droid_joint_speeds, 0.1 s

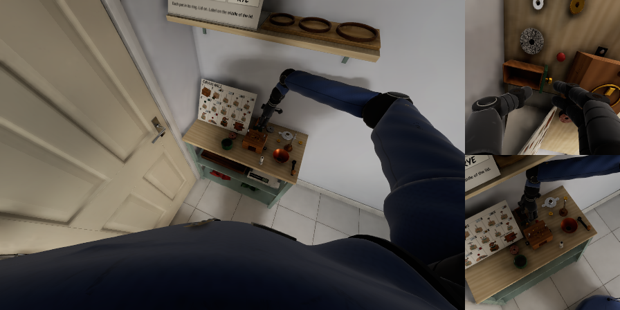R joints 72 25 -90 69 -64 -7 -42, 914 -93 112, 9 21 -97, -99 14 -6, 37, tips 0 -31 176, 15 29 178, -15 29 178. Torso joints 930. Base. Camera 127 4 930, 51 7 -86, 13 -99 0

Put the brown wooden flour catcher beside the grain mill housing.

[0.02, -0.22, -0.01, -0.38, -0.26, 0.23, 0.05, 0.75, 0.000, 0.000, 0.000, 0.000, 0.000, 0.000, 0.000, 0.000, 0.000, 0.001, 0.000, 0.000, 0.00]
